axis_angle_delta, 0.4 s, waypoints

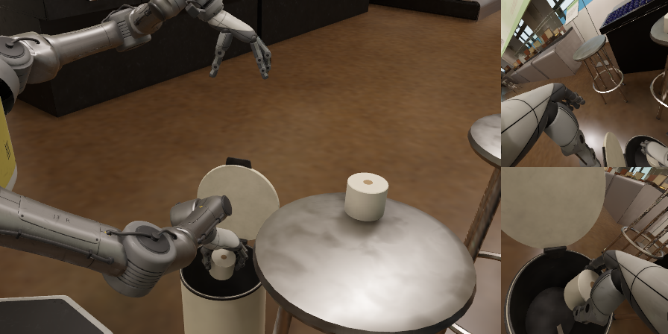R 553 207 389, -12 14 -98, 95 31 -7, 62, tips 13 17 134, 25 94 137, 7 95 136, -11 90 131. L 610 286 898, 0 0 -100, -100 0 0, 104, tips 9 10 133, 25 -112 135, 6 -113 135, -11 -113 131. Camera 527 -874 1296, 8 87 -49, 100 -9 1

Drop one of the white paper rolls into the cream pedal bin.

right position: 0.1 0.1 -1.5; rotation: 0.52 -0.64 0.56 0.7; gripper: 6.5; thumb: 0.0 -0.2 0.0; index: 0.0 0.2 0.0; middle: 0.0 0.2 0.0; ring: 0.0 0.2 0.0
left position: 0.0 0.0 0.0; rotation: 0.38 -0.92 -0.12 0.1
